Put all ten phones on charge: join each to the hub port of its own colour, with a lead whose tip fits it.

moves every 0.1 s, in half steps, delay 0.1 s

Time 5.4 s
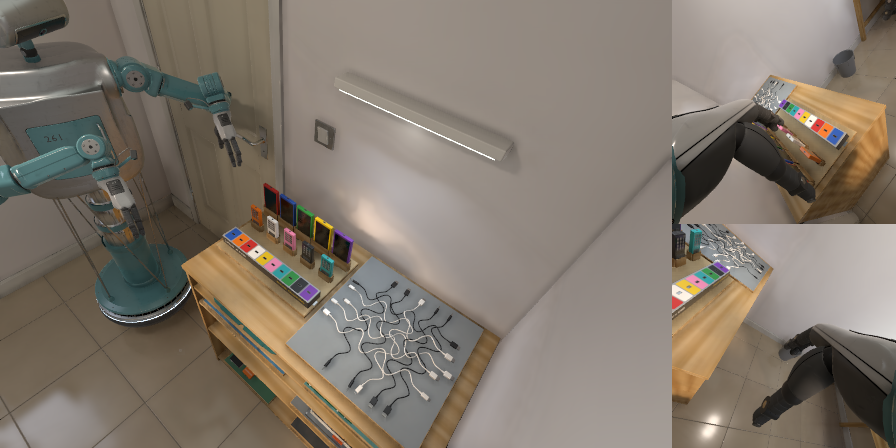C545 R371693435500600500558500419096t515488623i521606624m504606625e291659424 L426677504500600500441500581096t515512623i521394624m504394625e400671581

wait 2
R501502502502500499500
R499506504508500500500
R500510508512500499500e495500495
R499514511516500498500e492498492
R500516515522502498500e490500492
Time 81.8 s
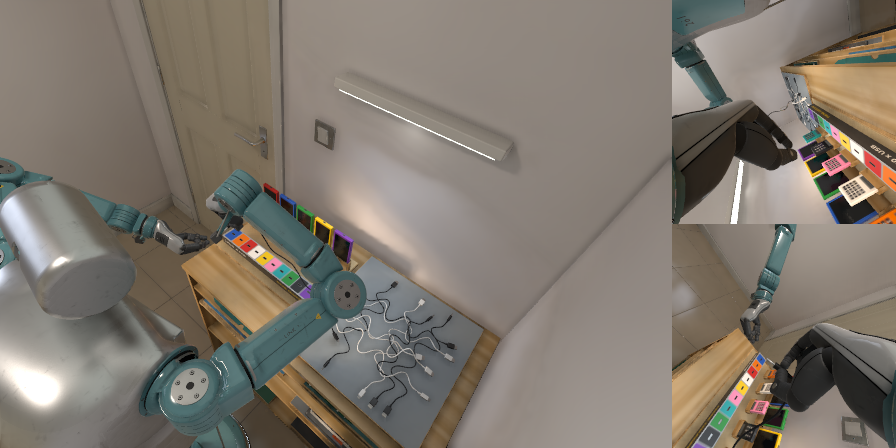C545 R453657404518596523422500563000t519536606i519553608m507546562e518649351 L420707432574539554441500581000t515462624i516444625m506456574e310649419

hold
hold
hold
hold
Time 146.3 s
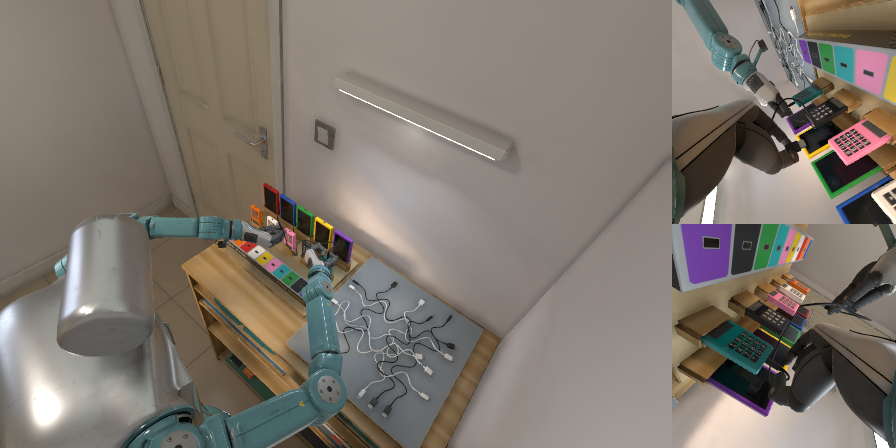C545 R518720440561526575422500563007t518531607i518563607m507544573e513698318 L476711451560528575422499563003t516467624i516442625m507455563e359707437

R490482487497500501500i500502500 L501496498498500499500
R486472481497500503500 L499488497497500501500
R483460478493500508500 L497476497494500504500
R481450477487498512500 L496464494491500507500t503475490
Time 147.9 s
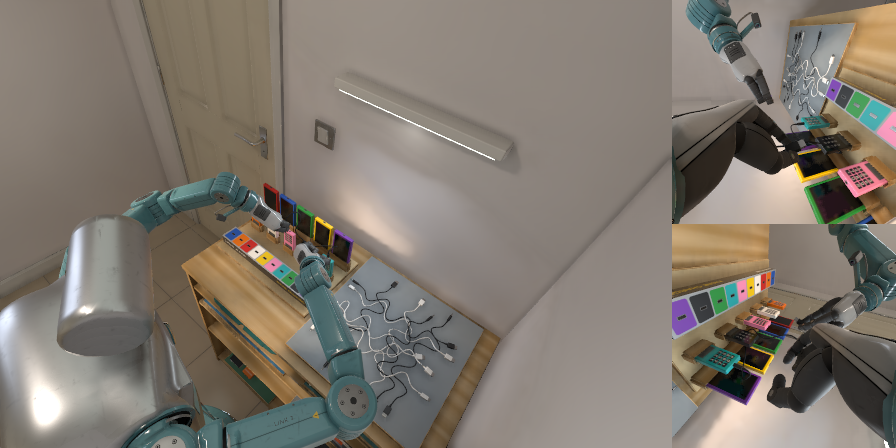C545 R509699419553554566422500563011t517528607i518566608m507543574e525673305 L480698443539579548422500563003t516467624i516442625m507455563e382692446

R494520474505500493500 L500542478
R494530478509500493500 L490556472503500499500
R493542484513500490500 L479572466513500488500
R494550489515500489500 L474580463521500480500
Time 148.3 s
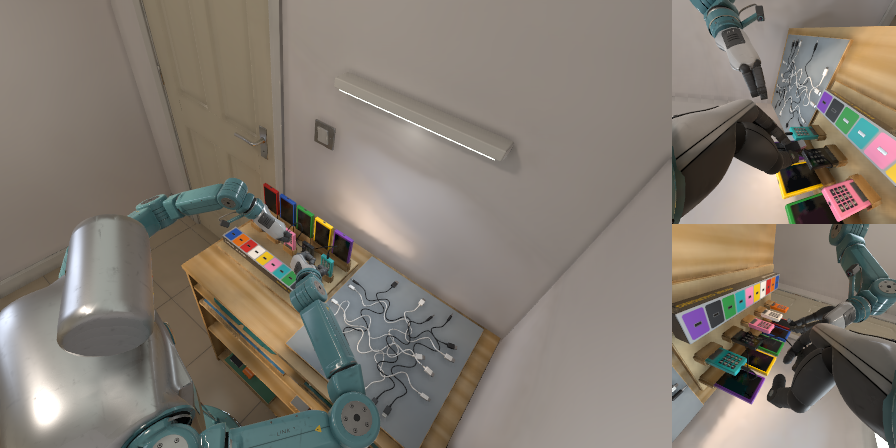C545 R508704412555549568422500563011t517528607i518566608m507543574e526682298 L480709437536582544422500563003t516467624i516442625m507455563e380697444

R493554491516500487500 L474580468526500478500
R493554491516500487500 L482576475526500478500
R493554491516500487500 L494570489524500478500
R493552491516500487500 L501562498522500479500
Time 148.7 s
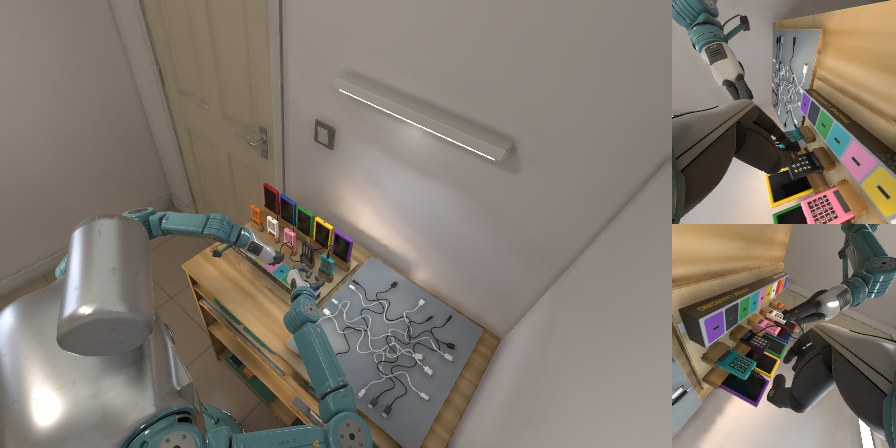C545 R506713411558537572422500563011t517528607i518566608m507543574e524694295 L476723432546569556422501563003t516467624i516442625m507455563e369705440

R494546493513500488500 L506548507518500482500
R495538496510500491500 L509536510515500485500
R497526497507500494500 L507526509511500489500
R497516497504500495500 L504516506507500492500
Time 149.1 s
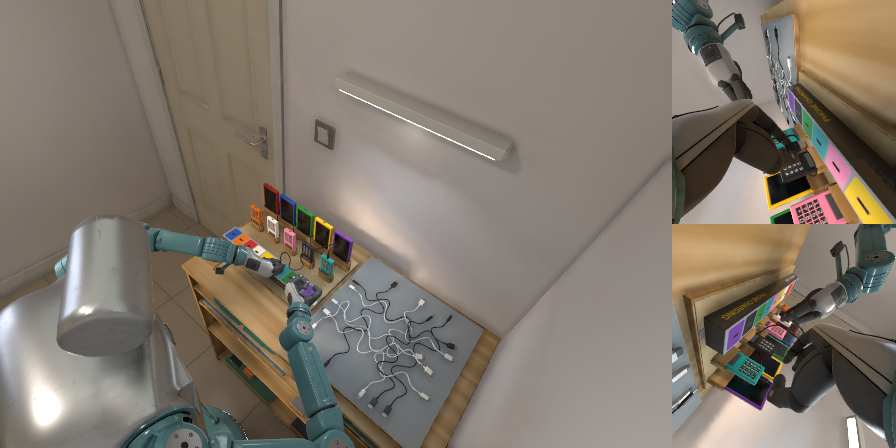C545 R505723409561525575422500563011t517528607i518566608m507543574e518708290 L477733433555553565423503563003t516467624i516442625m507455563e364713434

R499508497 L501508503
R500502500
hold
hold
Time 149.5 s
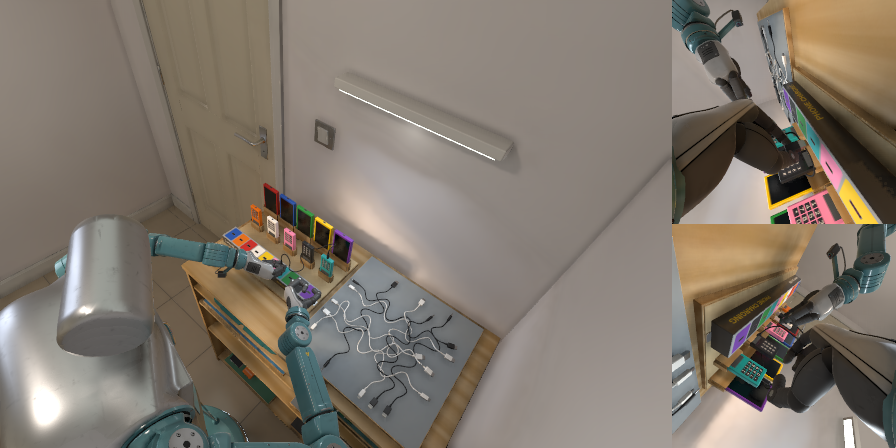C545 R505725409561522576422501563011t517528607i518566608m507543574e516711289 L478735434557549566423504563003t516467624i516442625m507455563e363715432

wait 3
L501508503502500501500
L500516504
L499518502
L499512502
